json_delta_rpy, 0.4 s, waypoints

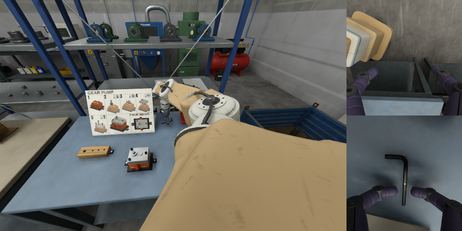R 320 -676 6, 0 0 -100, -66 75 0, 20, tips 0 -19 130, 0 18 130. L 402 234 192, 1 -2 -100, 86 50 0, 97, tips 0 57 146, 0 -56 146. Base. Head -70 40. Camera 47 -82 617, 26 -72 -64, -94 -34 0

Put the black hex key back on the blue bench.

{"right": {"position": {"x": -3.0, "y": 4.4, "z": 42.5}, "rotation": {"roll": 0.1, "pitch": 0.1, "yaw": 0.0}, "thumb": {"thumb_x": 0.0, "thumb_y": 0.1, "thumb_z": 0.0}, "index": {"index_x": 0.0, "index_y": 0.5, "index_z": 0.1}}, "left": {"position": {"x": 0.0, "y": -0.2, "z": 0.0}, "rotation": {"roll": 0.0, "pitch": -0.1, "yaw": 0.0}, "thumb": {"thumb_x": 0.0, "thumb_y": -0.2, "thumb_z": 0.0}, "index": {"index_x": 0.0, "index_y": -0.1, "index_z": 0.0}}, "base": {"forward": 0.1, "left": 0.0, "turn_left": 0.0}}
